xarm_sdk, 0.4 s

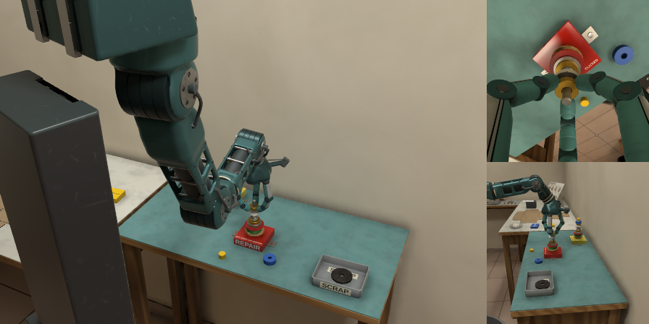R 496 220 123, 0 0 -100, -79 -61 0, 22, tips 0 -20 151, 16 9 152, -17 10 152. Base. Camera -329 -638 949, 59 64 -50, 73 -68 -2
arm.set_servo_cartesian([495.6, 220.4, 123.0, 179.8, 0.2, -52.5])
arm.set_gripper_position(127)
arm.move_thumb(0.0, -20.4, 151.4)
arm.move_index(15.7, 9.1, 151.8)
arm.move_middle(-17.0, 9.8, 151.8)
base.move(0.0, 0.0, 0.0)

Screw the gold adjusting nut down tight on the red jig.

arm.set_servo_cartesian([495.6, 220.4, 124.3, 179.8, 0.1, -40.5])
arm.set_gripper_position(159)
arm.move_thumb(0.0, -23.8, 151.8)
arm.move_index(18.1, 10.9, 152.2)
arm.move_middle(-19.8, 11.6, 152.2)
